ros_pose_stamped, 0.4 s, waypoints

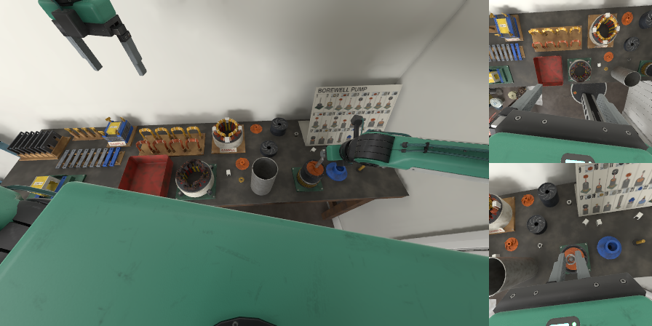R 511 -234 234, 49 14 -86, 27 -96 0, 20. L 460 385 526, 0 0 -100, 0 -100 0, 110. Base. Camera 120 12 749, 49 9 -86, 18 -98 0
right_pose: {position: {x: 0.5110, y: -0.2344, z: 0.2336}, orientation: {x: -0.955, y: -0.131, z: -0.262, w: 0.037}}
right_gripper: {position: 0.0196}
left_pose: {position: {x: 0.4599, y: 0.3849, z: 0.5255}, orientation: {x: 1.000, y: 0.000, z: -0.001, w: 0.001}}
left_gripper: {position: 0.1100}
base: {forward: 0.0000, left: 0.0000, turn_left: 0.000}

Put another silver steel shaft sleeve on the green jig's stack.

right_pose: {position: {x: 0.5111, y: -0.2338, z: 0.2229}, orientation: {x: -0.955, y: -0.131, z: -0.262, w: 0.037}}
right_gripper: {position: 0.0107}
left_pose: {position: {x: 0.4599, y: 0.3850, z: 0.5255}, orientation: {x: 1.000, y: 0.000, z: 0.000, w: 0.001}}
base: {forward: 0.0000, left: -0.0002, turn_left: 0.000}
